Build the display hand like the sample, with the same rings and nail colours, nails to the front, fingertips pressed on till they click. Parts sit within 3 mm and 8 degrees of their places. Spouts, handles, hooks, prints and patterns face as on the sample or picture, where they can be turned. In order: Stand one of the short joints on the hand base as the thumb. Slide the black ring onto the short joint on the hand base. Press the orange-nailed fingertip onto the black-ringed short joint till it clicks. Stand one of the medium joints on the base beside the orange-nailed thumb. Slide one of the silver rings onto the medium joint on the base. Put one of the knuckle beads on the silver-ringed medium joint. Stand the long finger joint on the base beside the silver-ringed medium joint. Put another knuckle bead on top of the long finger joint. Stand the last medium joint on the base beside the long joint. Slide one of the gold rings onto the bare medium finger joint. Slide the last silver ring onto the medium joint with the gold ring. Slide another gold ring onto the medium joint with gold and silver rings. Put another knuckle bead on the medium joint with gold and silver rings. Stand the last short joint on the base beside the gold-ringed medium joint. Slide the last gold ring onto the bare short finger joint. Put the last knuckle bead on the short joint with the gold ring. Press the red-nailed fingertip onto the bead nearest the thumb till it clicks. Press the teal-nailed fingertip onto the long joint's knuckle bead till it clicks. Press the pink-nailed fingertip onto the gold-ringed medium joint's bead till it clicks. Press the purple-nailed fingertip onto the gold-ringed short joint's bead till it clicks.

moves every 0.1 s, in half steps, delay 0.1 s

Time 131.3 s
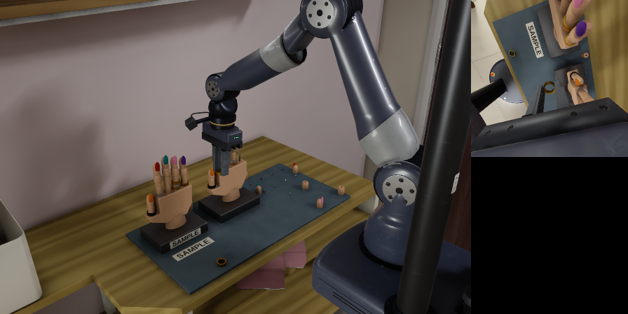C527 R487641507493600494434500576023e546534468

R523428572497500503500
R523434578497500503500
R525448581497500503500
R523482572499500504500
R517516556499500504500
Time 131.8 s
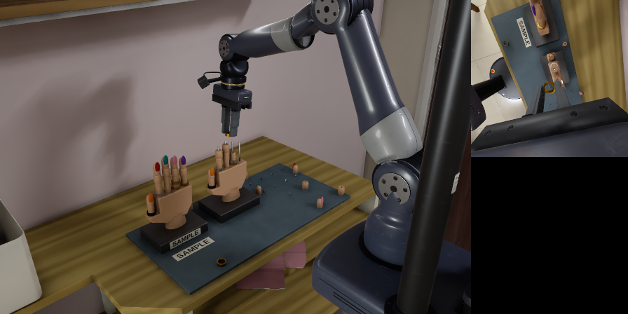C527 R493624528490599491434500575023e552534474

R508532531
R503532511
R502518501
R502506499
hold
